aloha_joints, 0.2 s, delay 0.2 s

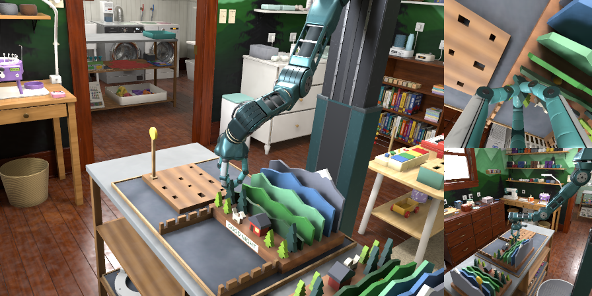R joints -20 31 54 -37 -99 -72, 516 86 108, -1 1 -100, 0 100 1, 3, tips 0 -5 147, 11 6 151, -11 6 151. Torso joints 814. Base. Camera 1149 875 645, -56 -74 -39, -81 58 6
[-0.341, 0.544, 0.949, -0.653, -1.729, -1.261, 0.02, 0.000, -0.005, 0.147, 0.011, 0.006, 0.151, -0.011, 0.006, 0.151, 0.814, 0.000, 0.000, 0.000]

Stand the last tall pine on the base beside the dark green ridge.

[-0.340, 0.554, 0.905, -0.650, -1.701, -1.241, 0.11, 0.000, -0.003, 0.146, -0.023, -0.006, 0.124, 0.023, -0.006, 0.124, 0.814, 0.000, 0.000, 0.000]
